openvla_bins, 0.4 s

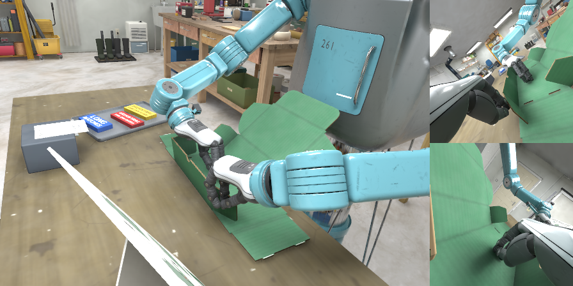R 1 72 707, 21 95 23, 65 4 -76, 0, tips 14 49 120, 22 51 125, 4 45 121. L 16 105 546, -23 67 70, 68 63 -38, 0, tips 14 -42 123, 22 -50 126, 4 -50 125. Base. Camera 404, 6 -89 -46

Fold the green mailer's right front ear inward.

128 128 128 128 128 128 0 125 106 138 131 143 137 127 135 131 114 103 159 112 154 172 0 128 128 128 128 128 128 128 128 128 128 128 128
